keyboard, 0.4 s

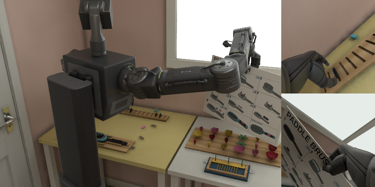R 456 475 1305, 1 100 0, 68 0 73, 0, tips 12 30 105, 16 42 105, 4 41 103, -11 38 102, -23 41 92. L -101 905 1864, 0 100 0, -40 0 -92, 27, tips 13 -12 104, 12 -67 105, 5 -36 62, -8 -34 56, -18 -33 50. Base. Camera 1758, -1 40 92, 100 4 0

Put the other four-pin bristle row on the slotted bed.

L> f19 e1
